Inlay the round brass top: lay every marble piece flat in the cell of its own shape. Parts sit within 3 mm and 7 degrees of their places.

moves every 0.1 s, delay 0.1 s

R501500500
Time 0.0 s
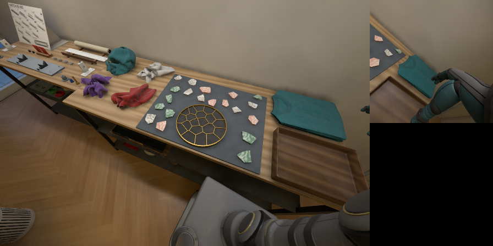C555 R635583307500600500551500586081t513490603i518589604m503590605e558547243

B500503501
B500509502
B499518503
B499528505
B498538507
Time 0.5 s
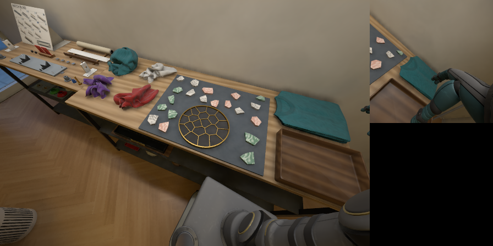C555 R635583307500600500551500586081t513490603i518589604m503590605e557547243

B498545509
B497552511
B497558512
B497563512
B497566513
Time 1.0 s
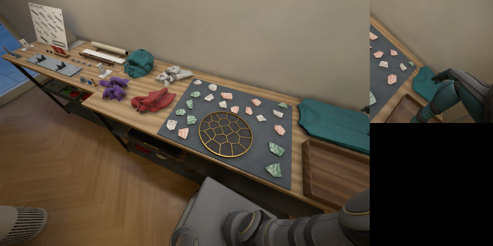C555 R635583307500600500551500586081t513490603i518589604m503590605e558547243

B496569513
B496570514
B496570514
B497568513
B497565512
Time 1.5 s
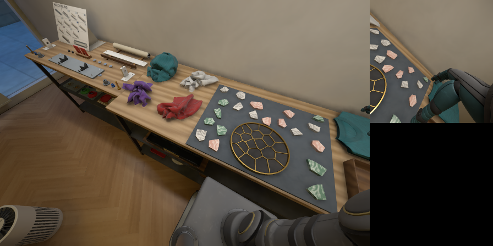C555 R635583307500600500551500586081t513490603i518589604m503590605e558547243

B497561512
B497555511
B498549510
B498542508
B498534507
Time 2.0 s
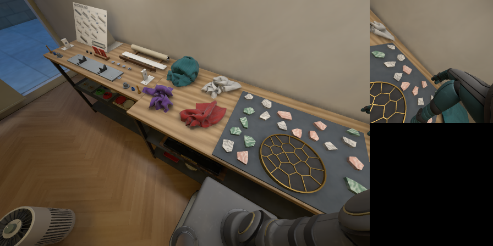C555 R635583307500600500551500586081t513490603i518589604m503590605e558547243

B499525505
R502500499 B500515503
B500506501
hold
hold
